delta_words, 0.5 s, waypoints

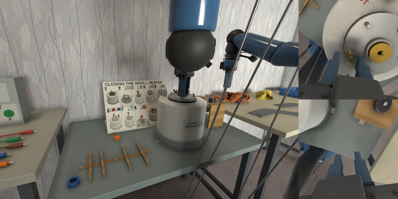R 405 111 706, 0 100 0, 61 0 79, 26. L 159 137 615, 0 100 1, 57 0 82, 34. Base. Camera 394, 1 27 96, 100 -2 0

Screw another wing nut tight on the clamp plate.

R right 0 tipaway 0 L left 4 near 34 ccw 6 B500500500
